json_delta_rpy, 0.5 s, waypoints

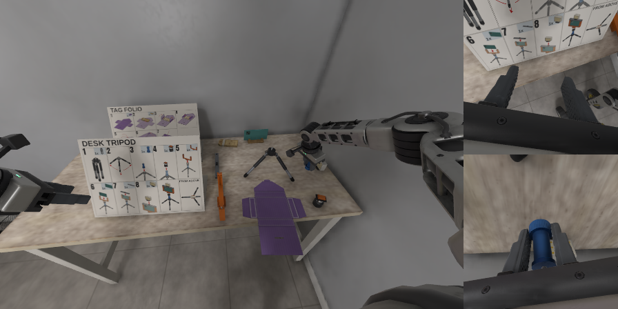R 522 -487 833, 4 -34 -94, 99 13 0, 29. L 433 305 1012, 40 -32 -86, -62 -78 0, 60. Base. Head -14 41. Camera 122 -21 1339, 73 -18 -66, -24 -97 0

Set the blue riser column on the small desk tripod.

{"right": {"position": {"x": 59.5, "y": 99.9, "z": 94.9}, "rotation": {"roll": -0.1, "pitch": 0.1, "yaw": 21.0}, "grip": 0.21}, "left": {"position": {"x": 0.1, "y": -0.1, "z": 0.1}}, "base": {"forward": -0.1, "left": -0.1, "turn_left": 0.0}}
